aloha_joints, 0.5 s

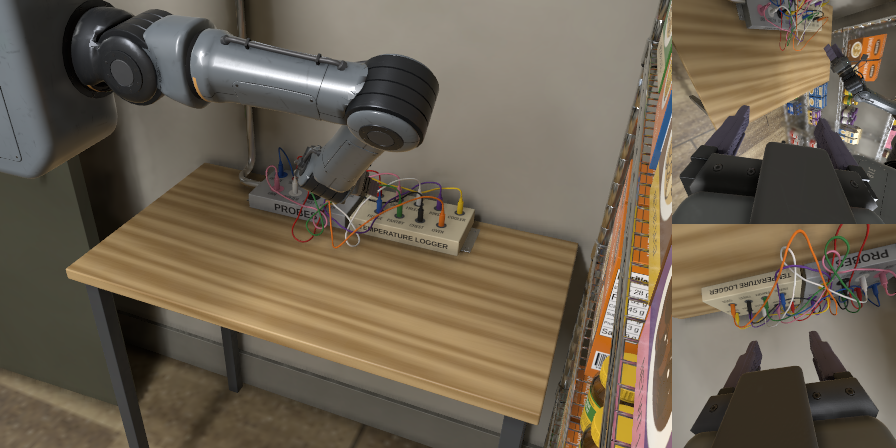R joints 4 91 -58 128 24 -36 -103, 428 -397 194, 82 -1 -57, 2 100 1, 69. L joints 37 63 -23 136 -74 18 138, 350 145 372, 3 -73 -68, -32 -65 69, 94. Torso joints 568. Base. Camera -647 -811 844, 77 33 -54, 39 -92 0
[0.646, 1.107, -0.404, 2.365, -1.290, 0.310, 2.401, 1.00, 0.063, 1.585, -1.013, 2.237, 0.423, -0.626, -1.799, 0.74, 0.568, 0.000, 0.000, 0.000]

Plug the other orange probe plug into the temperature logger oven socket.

done
